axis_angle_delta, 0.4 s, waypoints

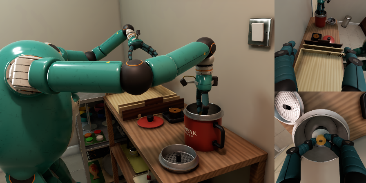R 599 -279 128, 0 0 -100, 38 93 0, 18, tips 0 -18 145, 12 17 146, -12 17 146. L 520 216 272, 12 -82 -56, -99 -16 2, 126, tips 0 75 145, 12 -74 147, -12 -74 147. Camera 188 -981 479, 22 93 -31, 96 -25 -7

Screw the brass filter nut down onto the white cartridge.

right position: -0.1 0.2 -0.2; rotation: 0.00 0.00 -1.00 49.7; gripper: 0.4; thumb: 0.0 1.8 -0.7; index: 0.0 -1.5 -0.5; middle: 0.0 -1.4 -0.5
left position: 0.0 0.0 0.1; rotation: 0.10 -0.26 0.96 0.1
